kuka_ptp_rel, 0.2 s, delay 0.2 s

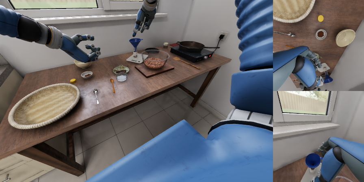R joints 146 19 -1 71 -37 -31 66, 905 -520 273, 35 25 -90, 64 -77 4, 131, tips 26 -4 198, 42 154 200, 11 153 199, -18 64 106. L joints 135 9 37 90 38 -16 107, 815 -133 246, 57 -82 6, 10 14 99, 40, tips 26 -42 198, 42 -108 199, 12 -108 199, -18 -64 106. Torso joints 94. Camera 93 -44 444, 65 -37 -67, -49 -87 0

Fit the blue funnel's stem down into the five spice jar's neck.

R: PTP_REL {A1 0.04, A2 -0.05, A3 -0.08, A4 0.05, A5 0.12, A6 0.03, A7 -0.06}
R: GRIP(131.3)
